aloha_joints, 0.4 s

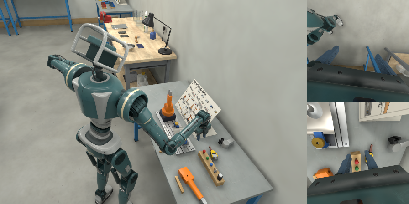R joints 10 36 15 90 29 -101 102, 417 -506 892, 11 -9 -99, 89 -43 14, 41. L joints 70 85 -96 129 72 -71 1, 300 344 930, 1 0 -100, 71 70 0, 110. Torso joints 483. Base. Camera -594 -762 1956, 65 43 -62, 58 -81 5
[1.230, 1.488, -1.684, 2.248, 1.252, -1.236, 0.026, 1.00, 0.181, 0.626, 0.257, 1.570, 0.509, -1.768, 1.786, 0.37, 0.483, 0.000, 0.000, 0.000]

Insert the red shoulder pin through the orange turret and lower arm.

[1.230, 1.488, -1.684, 2.248, 1.252, -1.236, 0.026, 1.00, 0.178, 0.686, 0.343, 1.338, 0.561, -1.753, 1.773, 0.37, 0.483, 0.000, 0.000, 0.000]
